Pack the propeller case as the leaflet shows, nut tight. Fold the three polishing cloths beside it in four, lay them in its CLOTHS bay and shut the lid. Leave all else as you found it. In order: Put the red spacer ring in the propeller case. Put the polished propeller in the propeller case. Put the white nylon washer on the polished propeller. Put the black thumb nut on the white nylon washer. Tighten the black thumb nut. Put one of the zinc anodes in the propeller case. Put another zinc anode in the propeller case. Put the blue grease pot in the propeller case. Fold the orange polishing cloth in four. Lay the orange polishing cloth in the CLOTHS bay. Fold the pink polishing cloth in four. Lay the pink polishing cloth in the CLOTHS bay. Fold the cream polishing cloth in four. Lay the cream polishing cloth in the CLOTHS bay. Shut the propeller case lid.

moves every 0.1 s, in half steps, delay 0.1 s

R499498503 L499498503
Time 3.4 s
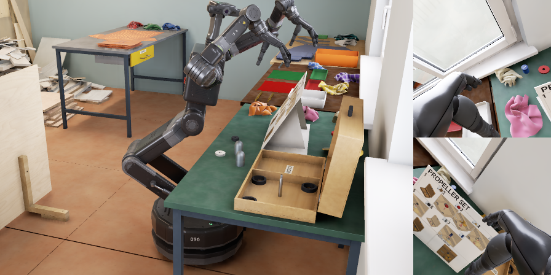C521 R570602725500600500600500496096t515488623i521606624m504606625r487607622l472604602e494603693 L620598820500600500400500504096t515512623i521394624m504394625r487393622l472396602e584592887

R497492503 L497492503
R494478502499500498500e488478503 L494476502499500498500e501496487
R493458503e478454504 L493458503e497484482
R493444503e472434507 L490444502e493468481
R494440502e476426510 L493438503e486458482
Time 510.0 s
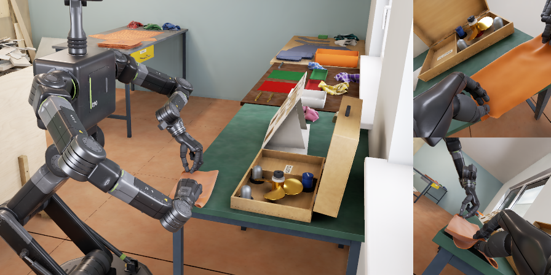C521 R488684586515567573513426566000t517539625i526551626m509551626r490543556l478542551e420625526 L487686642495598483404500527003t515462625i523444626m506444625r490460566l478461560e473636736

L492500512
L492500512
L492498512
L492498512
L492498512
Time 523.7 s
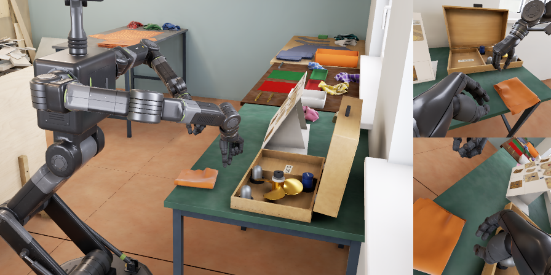C521 R520673629497600491525509596015t515532624i524562625m506562625r490540566l479539560e457602566 L489661677488577437404508528003t515462625i523444626m506444625r490460566l478461560e433603779

hold
R497502497502500499500t500497500i500503500m500503500 L495504493504500494500t500502500i500497500m500498500
R496506495504502499500t500491500i500509500m500509500 L496510489507500486500t500508500i500492500m500492500
R496512491504504499500t500486500i500514500m500514500 L495516483510500477500t500513500i500487500m500487500
R495516487506504498500t500483500i500517500m500517500 L494518479512500471500t500517500i500483500m500483500
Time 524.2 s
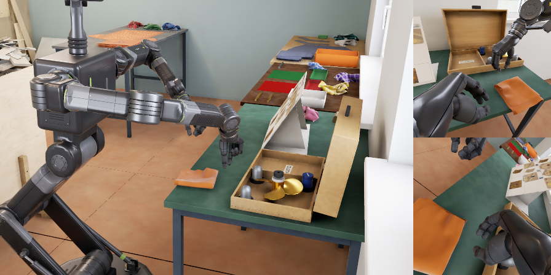C521 R520673629498600492525508596020t515529624i524565625m506565625r490540566l479539560e457603566 L489662677491579439405512528008t515464625i523442626m506441625r490460566l478461560e434603778

R492520486506504498500t500485500i500515500m500515500 L493520477514500469500t500517500i500483500m500484501
R493518488506504498500t500490500m500509500 L495520476515500468500m500489500
R496518489506504498500 L495522476515498466500
R496518489 L493522477515498468500
R494518490504502499500 L489524478514498469500
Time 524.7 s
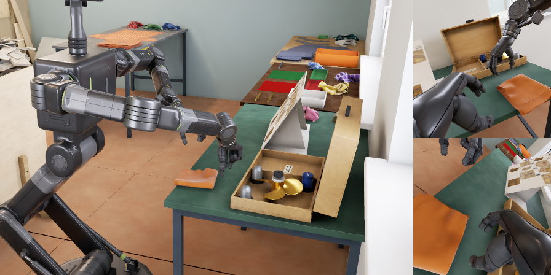C521 R519679626499600497529503596059t515510624i524584625m506584625r490540566l479539560e455606561 L489669671516585449411535531049t515485625i523421626m506421625r490460566l478461560e440611776

R496516489506504498500 L488524481512498470500
R496518491 L482526481511496472500
R495520493 L478526483509494473500
R495520498 L476528484509492473500e515554477
R494518500 L476528484507492474500
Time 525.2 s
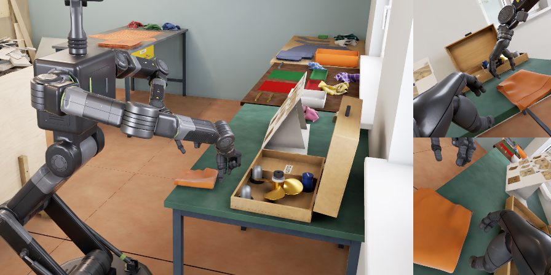C521 R518684625500600500531500595060t515510624i524584625m506584625r490540566l479539560e454610559 L486675667538582458421552532050t515486625i523421626m506421625r490460566l478461560e444623771

R492514501 L478528483507492474500
R487512501 L478528483508494476500
R486506501 L479528485508494476500
R484502502 L479522485506494478500
R486500503 L485518489506494483500
